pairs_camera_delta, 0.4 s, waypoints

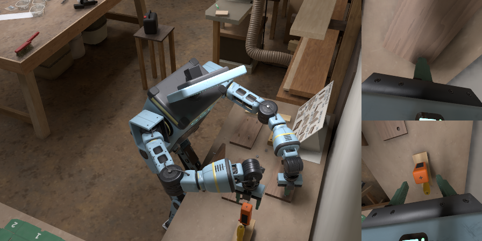R 279 343 1487, 5 74 67, 90 26 -35, 72. L 527 357 1772, 6 74 67, 99 2 -11, 0. Base. Camera 2312, -5 -73 -68

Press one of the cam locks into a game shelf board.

R: position x=+0 y=+0 z=+0 rotation rx=+0.0 ry=+0.1 rz=+0.0 | L: position x=+1 y=+10 z=+9 rotation rx=+0.0 ry=+0.0 rz=+0.1 | base forward=+0 left=+0 turn_left=+0.0
